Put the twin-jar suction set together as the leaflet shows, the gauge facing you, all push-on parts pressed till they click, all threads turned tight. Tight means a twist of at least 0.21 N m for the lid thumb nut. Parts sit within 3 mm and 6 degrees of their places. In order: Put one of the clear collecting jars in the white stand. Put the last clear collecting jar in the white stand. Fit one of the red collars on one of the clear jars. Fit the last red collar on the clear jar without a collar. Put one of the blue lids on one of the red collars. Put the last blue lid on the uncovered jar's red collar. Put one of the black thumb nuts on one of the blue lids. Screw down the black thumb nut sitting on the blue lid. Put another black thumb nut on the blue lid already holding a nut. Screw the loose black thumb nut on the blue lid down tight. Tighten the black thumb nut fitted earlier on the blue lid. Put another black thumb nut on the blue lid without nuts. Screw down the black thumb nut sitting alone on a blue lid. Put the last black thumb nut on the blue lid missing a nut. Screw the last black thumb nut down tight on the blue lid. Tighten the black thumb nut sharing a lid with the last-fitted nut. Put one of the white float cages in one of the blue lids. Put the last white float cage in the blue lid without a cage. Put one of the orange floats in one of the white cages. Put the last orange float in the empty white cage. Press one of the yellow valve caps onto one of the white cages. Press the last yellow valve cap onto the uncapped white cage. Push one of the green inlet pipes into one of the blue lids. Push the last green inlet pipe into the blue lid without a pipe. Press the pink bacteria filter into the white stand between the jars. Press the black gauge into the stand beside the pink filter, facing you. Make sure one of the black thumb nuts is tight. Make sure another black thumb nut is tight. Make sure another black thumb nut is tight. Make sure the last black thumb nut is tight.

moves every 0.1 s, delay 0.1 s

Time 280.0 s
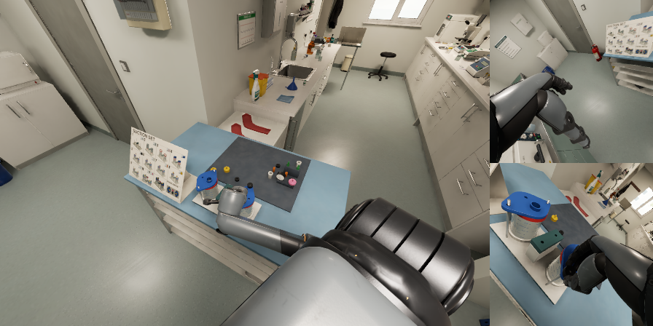C546 R491666351500600500526500596018t515530623i525563624m506564624r486542556e565622283 L355558218501600499562499421096t517513622i529394623m506393625r482393621e407570144 E462545

R501500500500533500500
R501500500500532499500e463506500
R500500500500521499500i499488496
hold
hold
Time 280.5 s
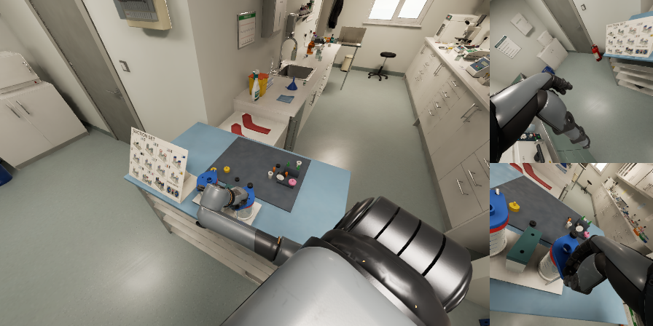C546 R491666351500600500569500572018t515529623i525563624m506564624r486542556e548626281 L355559218501600499562499421096t517513622i529394623m506393625r482393621e407570144 E462545

hold
hold
Rt509528489
Rt508525491i499489496m500486494
Rt504512497i500495499m500494498
R502500500500499500500t499500500i500501500m500501500
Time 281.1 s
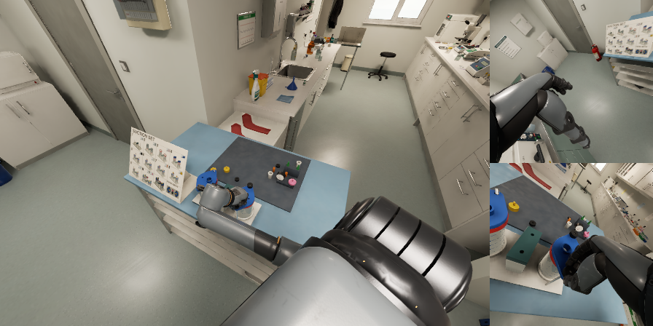C546 R491666351500600500569500573018t516529623i525563624m506564624r486542556e547626281 L355559218501600499562499421096t517513622i529394623m506393625r482393621e407570144 E462545

R502500499500498500500t499499500
R501500499500497500500t500499500i500502500m500501500
R501500500500483500500t500499500i500502500m500502500
R501500500500463500500t500497500i500503500m500504500
R502500499500451500500t501495500i501505500m500506500r500499504e558484508
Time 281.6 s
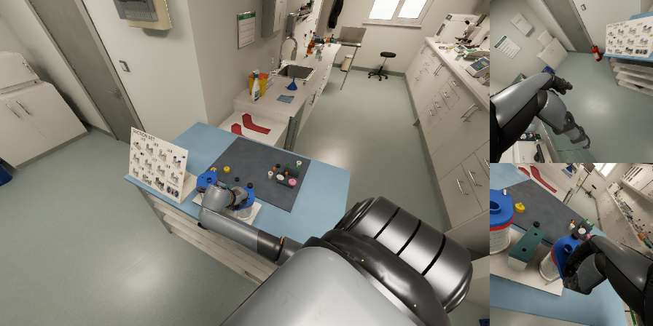C546 R491666351500600500559500581023t515526623i525566624m506566625r486542556e551626281 L355559218501600499562499421096t517513622i529394623m506393625r482393621e407570144 E462545

R502500499500447500500t502495500m500504500r500498506
R501500500499447501500t502497500r500498507
R500500500499448501500t501500500r500499506e551463522
R499499500500447501500r500500504
R499499499500447501500r500500503
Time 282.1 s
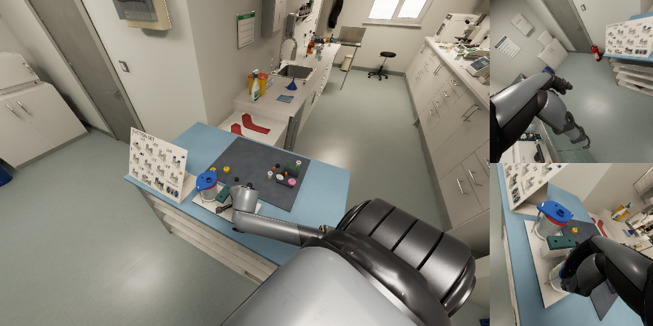C546 R491666351501600500468500595033t517521623i526571624m506571625r487540564e580612289 L355558218501600499562499421096t517513622i529394623m506393625r482393621e407570145 E462545

R499499500499448501500e525440549
R499498500499450501500
R502498503500464501500
R502498504500484501500
hold
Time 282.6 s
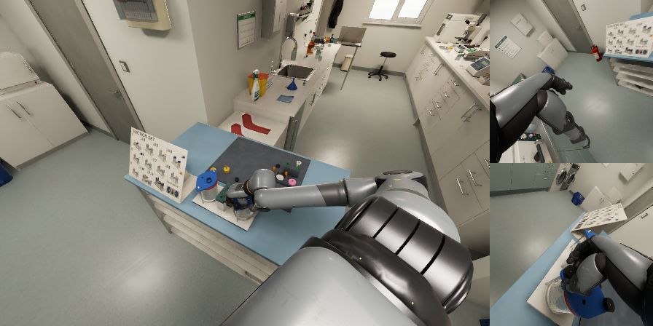C546 R491666350501600501406500535032t517522623i526571624m506571625r487540567e590584312 L355558218500600499562499421096t517513622i529394623m506393625r482393621e407570144 E462545

hold
hold
hold
hold
hold
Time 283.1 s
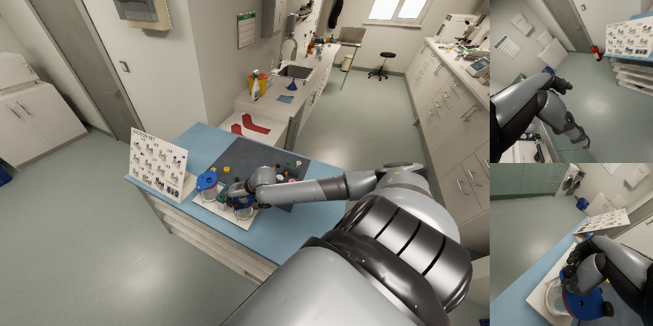C546 R491666351500600500405500532032t517522623i526571624m506571625r487540567e590582314 L355559218501600499562499421096t517513622i529394623m506393625r482393621e407570145 E462545

hold
R500500500
hold
hold
R500500500500501500500t500503500i500499500m500497500
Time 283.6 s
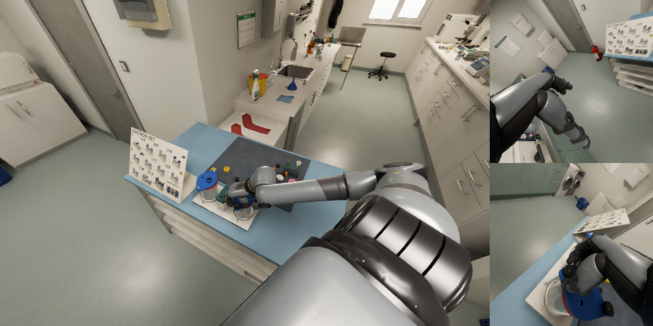C546 R491666351500600500405500532032t517522623i526571624m506571625r487540567e590582314 L355559218501600499562499421096t517513622i529394623m506393625r482393621e407570144 E462545

R500500500t500504500i500497500m500495500
Rt500504500m500495500
R500500500500501500500t500504500i500497500m500495500
Rt500503500i500497500m500495500
R500500499500501500500t500503500i500497500m500495500
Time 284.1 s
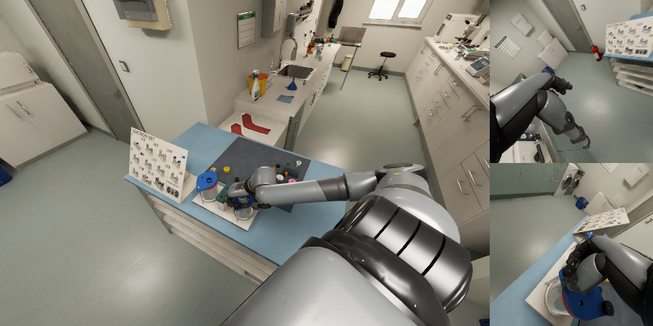C546 R491666351500600500406500533024t517526623i525568624m506566625r487540567e590583313 L355559218501600499562499421096t517513622i529394623m506393625r482393621e407570144 E462545

R500500500500502500500t500498500i500497500m500500499
R500500500500504500500t500504499i500499500m500497499
R500500499500514500500t502517495i500494498m500491496r500500498
R500500499500526500500t503528490i499489496m500486494r500500497
R500500499500531500500t504524492i499491497m500488495
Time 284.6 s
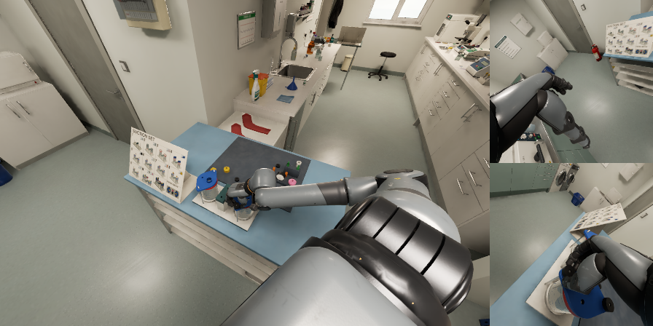C546 R491666351500600500410500543020t516527623i525565624m506563624r487540566e591587309 L355559218501600499562499421096t517513622i529394623m506393625r482393621e407570144 E462545

R500500499500532500500t506526491i499491497m500486494r500500497
R500500500500533500500t507528490i499489497m500484493r500500497
R500500500501532500500t508529489m500483493
R501500501501525500500t509528489r500500497
R501500501500516500500t510529489e489513491
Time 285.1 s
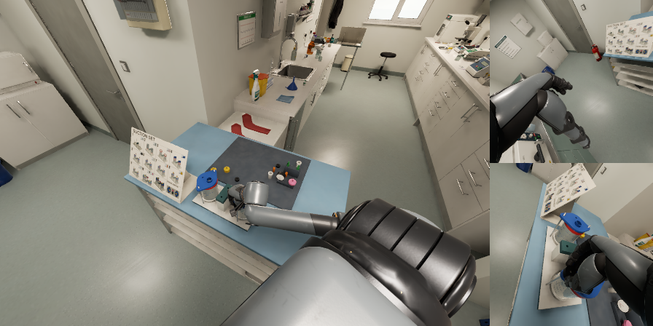C546 R491666351499600500449500586017t512530622i525563624m506564625r487540562e585607292 L355559218501600499562499421096t517513622i529394623m506393625r482393621e407570145 E462545

R501500501500512500500t511529489m500483492r500500497
R501500501500511499500
R501500501500511499500
R501500501500511500500t511529488r500501499
R501500500500500500500
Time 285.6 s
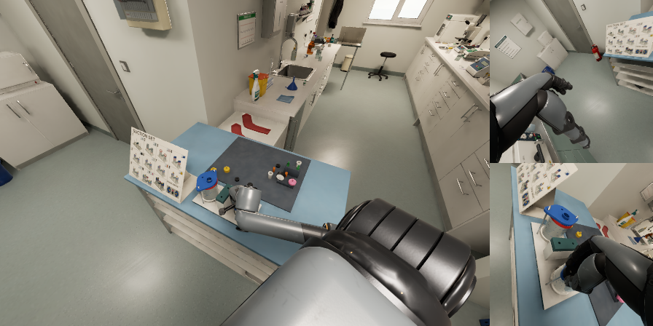C546 R491666351500600500471500596017t513530623i525564624m506564625r487540558e580613288 L355559218501600499562499421096t517513622i529394623m506393625r482393621e407570144 E462545

R501500500
Rt511529488i499489496r500501499
hold
hold
R500500500500502500500
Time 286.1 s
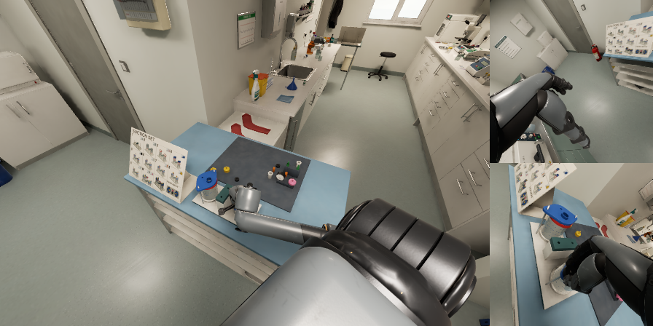C546 R491666351500600500471500596017t515530623i525564624m506564625r487542557e579613288 L355558218501600499562499421096t517513622i529394623m506393625r482393621e407570144 E462545

R500500501500507500500
R501500501500513500500
R501500501500517500500
R501500501500516500500
R501500501500510500500
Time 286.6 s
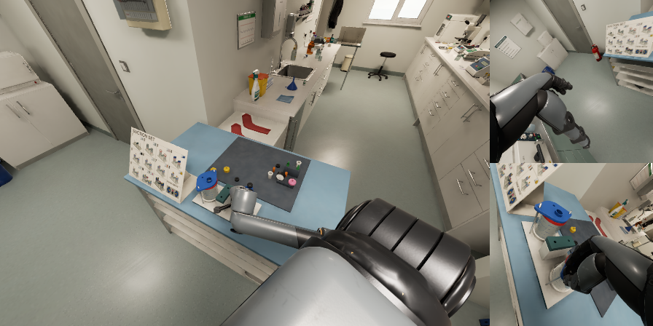C546 R491666351500600500486500599017t515530623i525564624m506564625r487542557e575617285 L355559218501600499562499421096t517513622i529394623m506393625r482393621e407570145 E462545

hold
Rt510529488r500501500
hold
hold
hold
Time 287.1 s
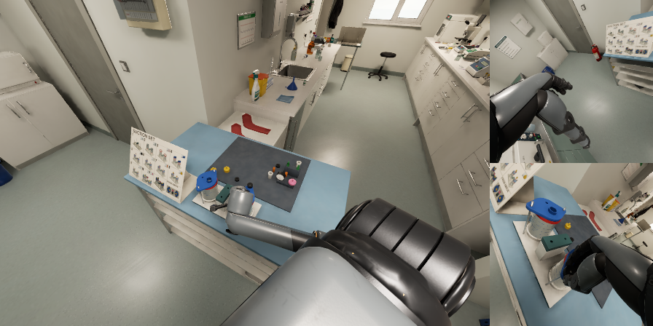C546 R491666351500600500494500600017t516530623i525564623m506564625r486543557e573618284 L355559218501600499562499421096t517513622i529394623m506393625r482393621e407570145 E462545

R501500501500500500500t508523492i499491498m500486494
R501500501500499500500t503509498i500497499m500494498
R501500501500499500500t499500500i500501500m500501500
R501500501499499500500t500499500
Rt500499500i500502500m500502500
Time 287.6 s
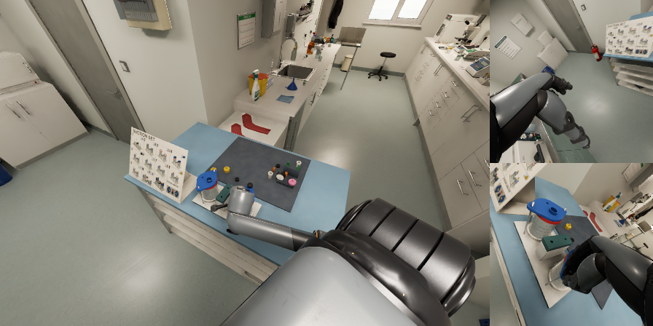C546 R491666351500600500492500600020t516528623i525564624m506565625r486543557e573618285 L355559218501600499562499421096t517513622i529394623m506393625r482393621e407570145 E462545

Rt501499500i500502500m500502500
Rt500495500i500505500m500506500r500499501
Rt501493500i501509501m500506500r500499505
Ri501507501
Rt501497500i500503501r500499505
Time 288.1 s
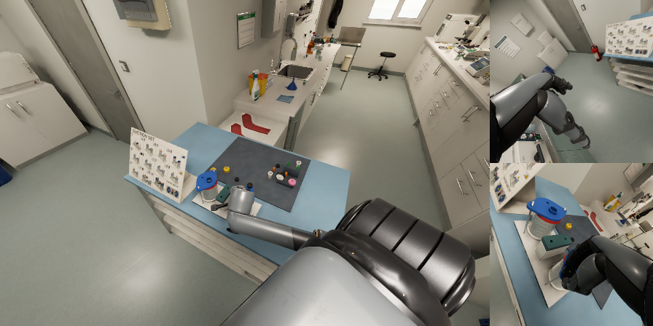C546 R491666351500600499492501600031t516523623i526570624m506571625r487542558e573618285 L355558218501600499562499421096t517513622i529394623m506393625r482393621e407570144 E462545

R499500499i500499500r500499505
R498500499t500501500 L500500499
Rr500499503
hold
Rr500500501 L500500501
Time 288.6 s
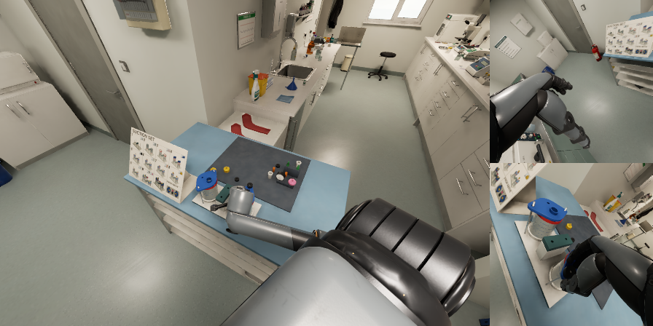C546 R490666351500600499492501600035t517521623i526573625m506572625r487540566e573618285 L355559218501600499562499421096t517513622i529394623m506393625r482393621e407570144 E462545

Rr500500501
Rt500498500i500501500m500502500
hold
R501494500500498500500
R501483501500494500500e509493507
R504476506500487500500
R508477513500479500500
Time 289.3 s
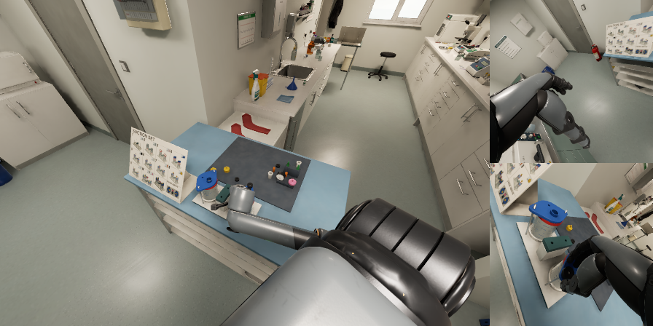C546 R491663351500600499488500599038t517519623i526574625m506574625r487540567e575617286 L355559218501600499562499421096t517513622i529394623m506393625r482393621e407570144 E462545

R512482519500473500500
R514486523500471500500
R515489525500471500500
R515492526500471500500
R515494526500471501500
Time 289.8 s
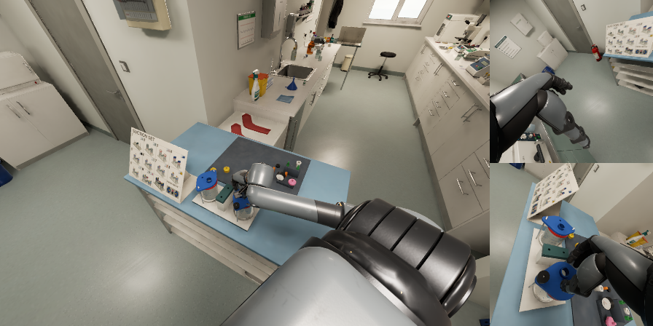C546 R496654361501600500443501582038t517519623i526574625m506574625r487540567e588601297 L355559218501600499562499421096t517513622i529394623m506393625r482393621e407570144 E462545

R515496526500471501500
R515499527500471500500
R515504526500472500500
R512508522500477500500
R507512513500484501500
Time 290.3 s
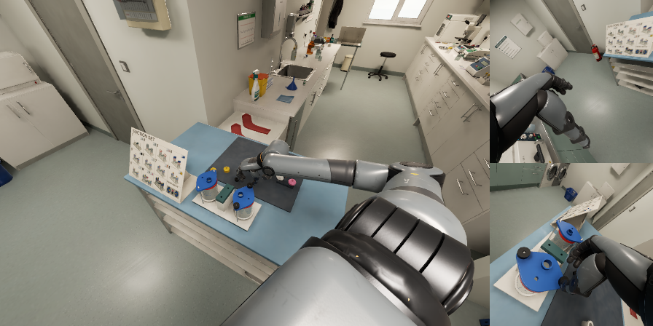C546 R504653375501600500408501539038t517519623i526574625m506574625r487540567e593578313 L355559218501600499562499421096t517513622i529394623m506393625r482393621e407570144 E462545

R503511505500490500500
R501505500500495500500
hold
hold
hold
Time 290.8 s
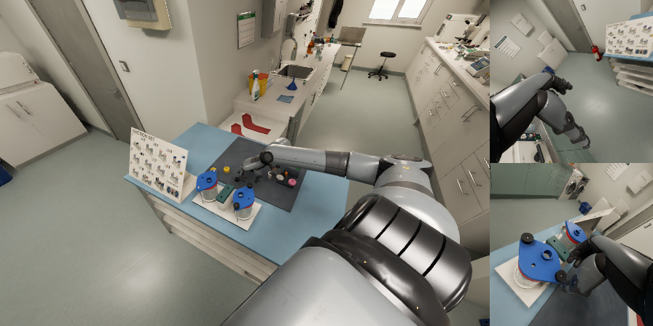C546 R506657378500600501403500523038t517519623i526574625m506574625r487540567e590579316 L355559218501600499562499421096t517513622i529394623m506393625r482393621e407570144 E462545

hold
hold
R501500501
hold
hold
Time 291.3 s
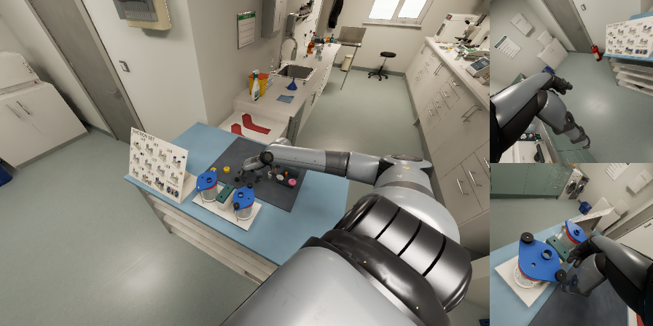C546 R506657378500600500403500523038t517519623i526574625m506574625r487540567e590579316 L355559218501600499562499421096t517513622i529394623m506393625r482393621e407570144 E462545

R500500500
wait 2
R499500500e499512495
Re498526487
Re495533484
Re492533483
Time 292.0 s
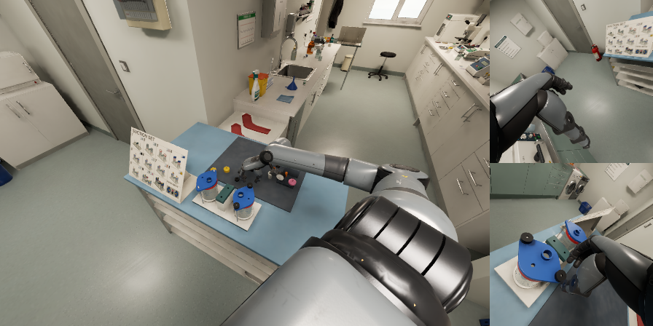C546 R506657378500600500403500523038t517519623i526574625m506574625r487540567e589584313 L355559218501600499562499421096t517513622i529394623m506393625r482393621e407570144 E462545

Re489533483
R500501499e486533483
Re483532483 L500500500
Re479530484
Re483521489
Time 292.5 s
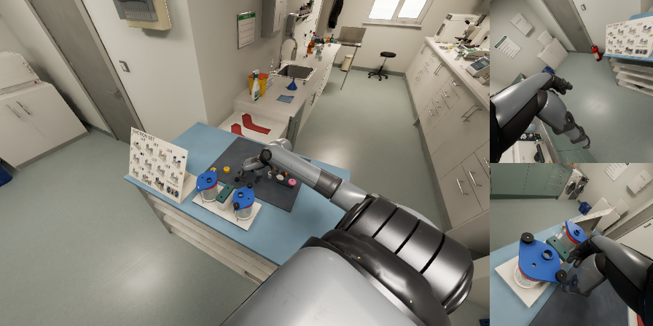C546 R506657378500600501403500523038t517519623i526574625m506574625r487540567e583602304 L355559218501600499562499421096t517513622i529394623m506393625r482393621e407570144 E462545

hold
hold
hold
R500507500499500500500t500501500i500499500m500499500
R499513500
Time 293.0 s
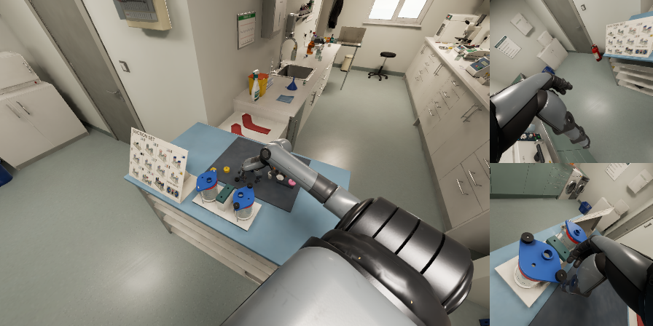C546 R506657378500600501403500523038t517519623i526574625m506574625r487540567e579607301 L355559218501600499562499421096t517513622i529394623m506393625r482393621e407570144 E462545

R499515500
R499514500
R500513500
R500511500
R501507500
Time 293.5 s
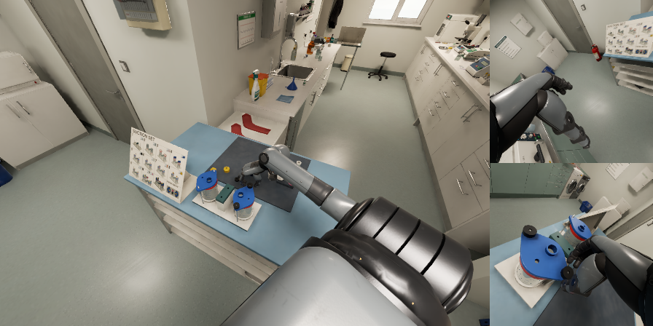C546 R506665378500600500403500523037t517520623i526573625m506573625r487540567e577609301 L355559218501600499562499421096t517513622i529394623m506393625r482393621e407570144 E462545

R500502500
hold
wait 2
R500500500500501499500t500502500i500497500m500496500
Rt500504500i500495500m500494500
R500499500t500504500
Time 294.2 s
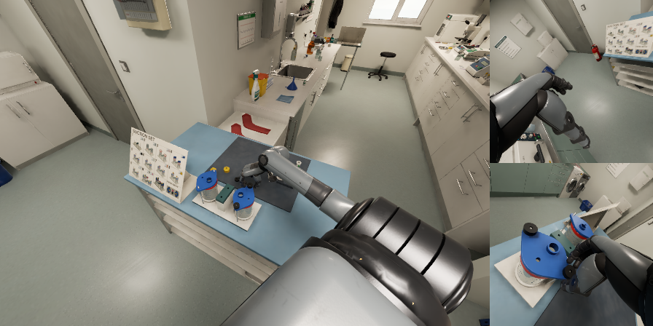C546 R506666378501600500403501524034t517521623i526571625m506572625r487540567e576609301 L355559218501600499562499421096t517513622i529394623m506393625r482393621e407570144 E462545

Rt500504500i500495500m500494500
R500500500500501500500t500504500i500495500m500494500
Ri500495500m500494500
R500500500500502500500t500504500i500499500m500494499
R501500500500504500500t500504499i500497499m500497498
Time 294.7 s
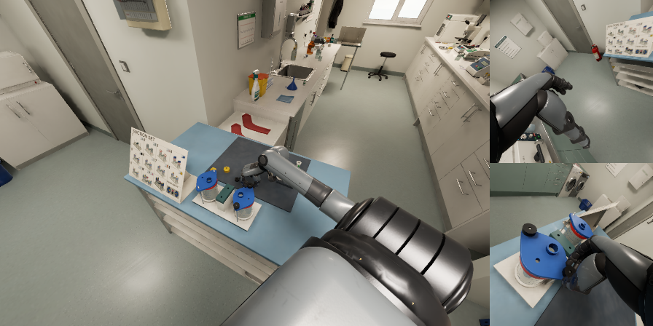C546 R506666378501600500403501525022t517526624i525565625m506563625r487540567e576609301 L355559218501600499562499421096t517513622i529394623m506393625r482393621e407570144 E462545

R501500500500514500500t501516495i499491497m500492496r500500498
R501500499501525500500t503527491i499486495m500488494r500500497
R500500499501530500500t503526491m500488495e493518473
R500499500501531500500t505526491i499485495m500487494r500500497
R500499500500531500500t506528490i499484495m500486494r500500497
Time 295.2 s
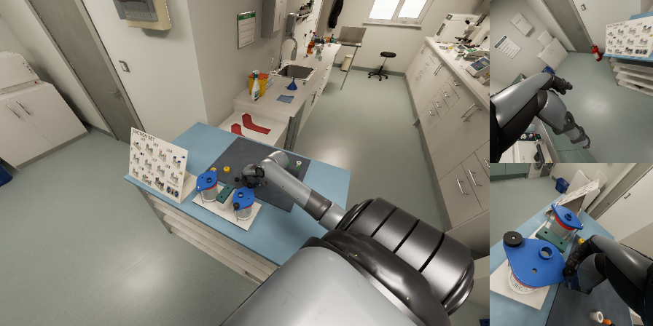C546 R506666378501600500420501560018t514529623i525564624m506562624r487540564e575614293 L355558218501600499562499421096t517513622i529394623m506393625r482393621e407570144 E462545

R499500500500531500500t507529489i499483495m500485494
R499500500501531500500r500500497
R499500500501530500500
R499500500500522499500
R499500500500514499500t508530488m500486493r500501497
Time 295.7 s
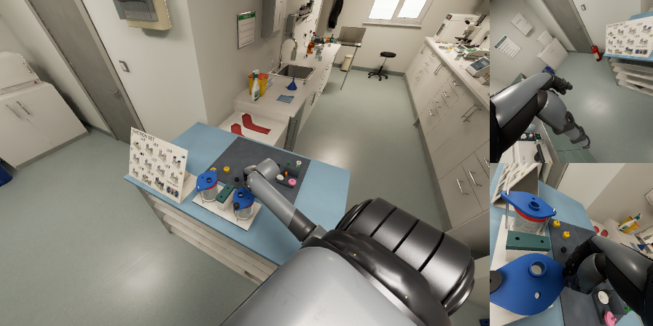C546 R506666378500600500464500593017t514528623i525563625m506561625r487540560e563623281 L355558218501600499562499421096t517513622i529394623m506393625r482393621e407570145 E462545

R499500500500511500500
R499500500500511500500
R499500500500510499500
R499500500500509499500t508530488r500502499
R498500500500506500500
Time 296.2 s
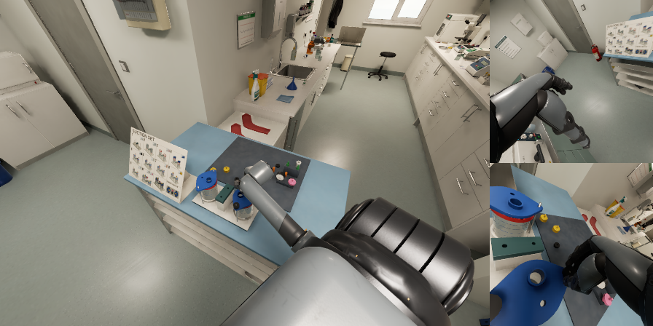C546 R506666378501600500484500599017t515528623i525563625m506561624r487541557e555625278 L355558218500600499562499421096t517513622i529394623m506393625r482393621e407570144 E462545

R499500500
hold
hold
hold
hold
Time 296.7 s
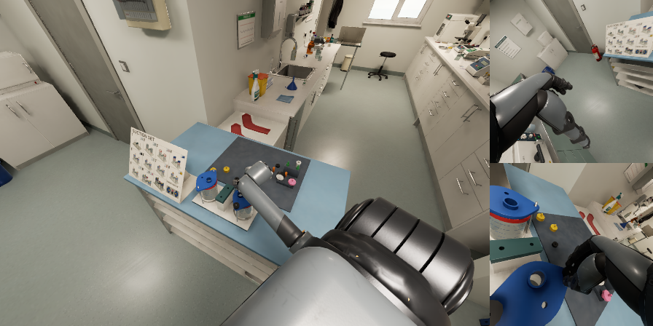C546 R506666378500600500487500599017t516528623i525564625m506561624r486543556e554626277 L355558218501600499562499421096t517513622i529394623m506393625r482393621e407570144 E462545

R498500500500507500500e498500502
R498500500500515500500e495500504
R498500500500520500500t509530488i499484494m500487494e491501505
R498500500500523500500e491500507
R497500500500524500500e490500510
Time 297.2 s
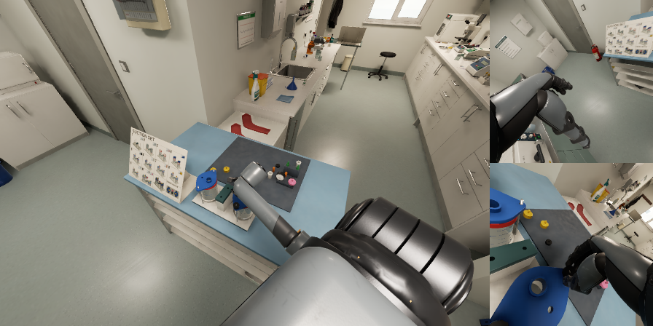C546 R506666378500600500510500599017t516528623i525564625m506561624r486543556e552626278 L355558218500600499562499421096t517513622i529394623m506393625r482393621e407570144 E462545

R497500500500525500500e490499512
R497500500500525500500e488499513
R498500501500525500500e488498515
R497499501500525500500
R497499501500524500500e483497515
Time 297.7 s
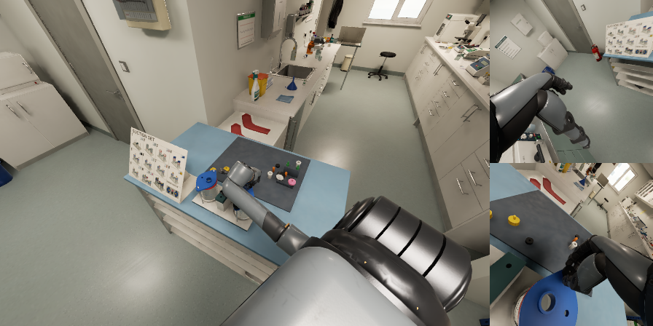C546 R506666378500600500553500585017t517529623i525564625m506561624r486543556e547626285 L355558218500600499562499421096t517513622i529394623m506393625r482393621e407570145 E462545

R498500501500524500500e486496517
R498499501500523500500
R498499501500515500500
hold
hold
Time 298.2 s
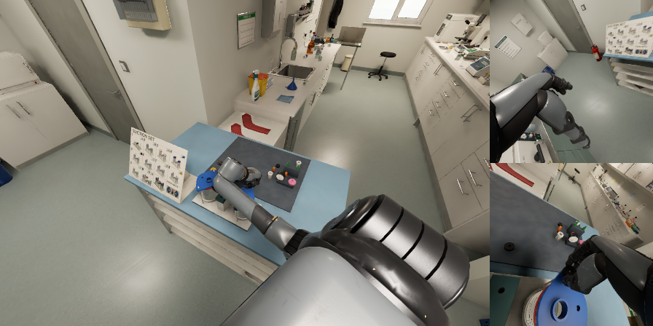C546 R506666378501600500579500561017t517529623i525564625m506561624r486543556e539624290 L355558218500600499562499421096t517513622i529394623m506393625r482393621e407570144 E462545

Ri498482493
hold
Rt506523492i499486495m500490495
R498499501500500500500t502508498i500495499m500497499
R499499501500499500500t500499500i500501500m500501500
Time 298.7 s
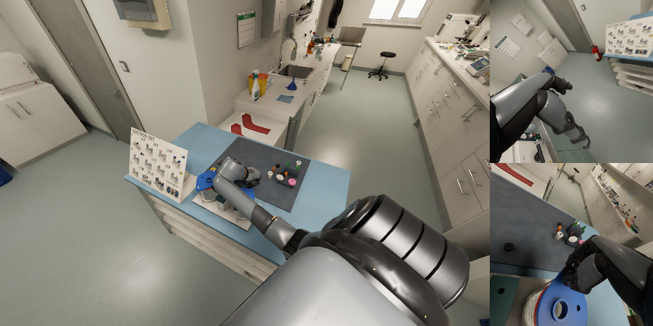C546 R506666378501600500579500561018t517529623i525564625m506561624r486543556e539624290 L355558218500600499562499421096t517513622i529394623m506393625r482393621e407570145 E462545

R499499501500498500500t500499500i500501500m500501500
R499500500500494500500t500499500i500502500m500501500
R499500500500477500500t501498500i500502500m500502500
R499500501500460500500t501495500i500505500m500507500r500499502e544499491
R500500500499451500500t500494500m500509499r500499505
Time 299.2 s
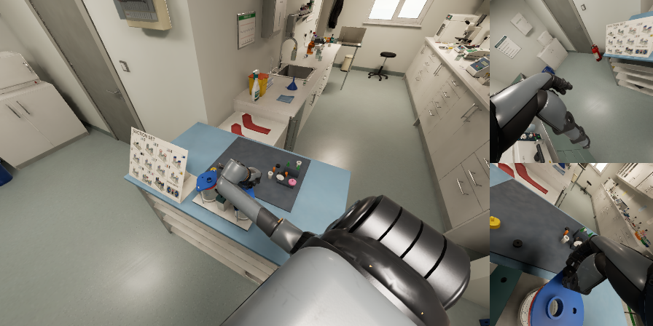C546 R506666378501600500562499578024t517526623i525568625m506565625r486543556e544625289 L355559218501600499562499421096t517513622i529394623m506393625r482393621e407570144 E462545

R501500500499450500500t500497500r500499505
R501500500500450501500m500503499r500499505e552484501
R500500500499450501500r500499505
R501500500499450501500m500499500r500499504
R501500500500451501500r500499503
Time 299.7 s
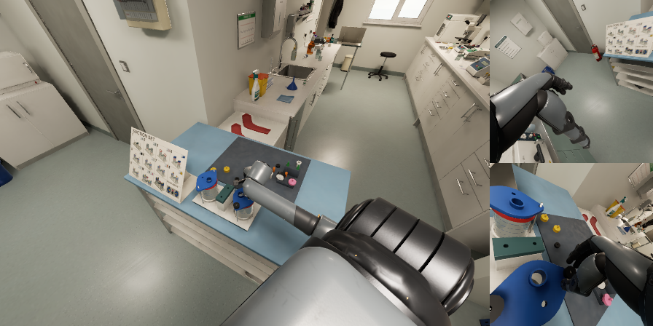C546 R505666378501600500473501596034t517522623i526572625m506572624r487541564e571618289 L355558218501600499562499421096t517513622i529394623m506393625r482393621e407570145 E462545

R501500500500452501500r500499502
R502499501499455501500
R502498502499471501500
R501498502500489501500
hold
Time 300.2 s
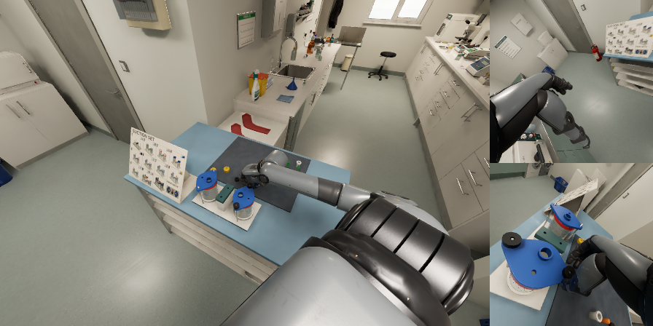C546 R505666378501600500416500555033t517522623i526572625m506572624r487540567e587598303 L355558218501600499562499421096t517513622i529394623m506393625r482393621e407570144 E462545

R501499500
Rt500501500i500496499m500499500
R501500500499501500500t500504500i499493499m500496500
R501501500
Rt500504500m500496500
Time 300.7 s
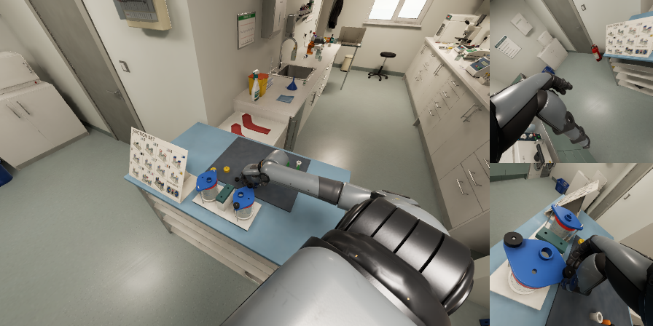C546 R506666378500600500416500554028t517524623i525567624m506570624r487540567e587597304 L355558218501600499562499421096t517513622i529394623m506393625r482393621e407570145 E462545

R500500500500501500500t500503500i500496500m500496500
Rt500503500i500501500m500496500
R500500500500501500500t500498500m500496500
R501500500500502500500i500502500m500496500
R501500500500503500500t501510498i500495499m500497499r500500499
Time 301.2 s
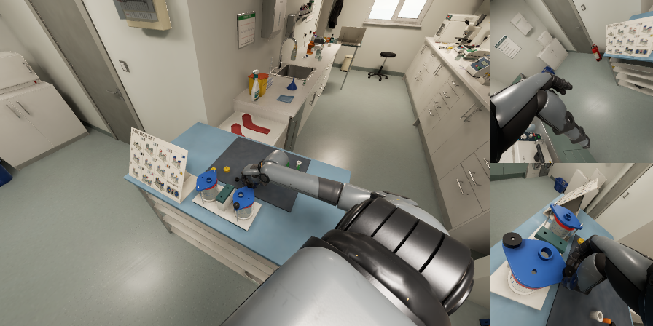C546 R506666378500600500417500556024t517525623i525566624m506565624r487540567e587598304 L355558218501600499562499421096t517513622i529394623m506393625r482393621e407570145 E462545

R500501499499512500500t502521495i499490498m500492497r500500497
R500501499500524500500t502523494i499489497m500491496
R500500499500530500500i499490497m500491496r500500497
R500500500500530500500t504523492i499488496m500489495r500500497
R500501501500530499500t506525491i499486496m500487494r500500497
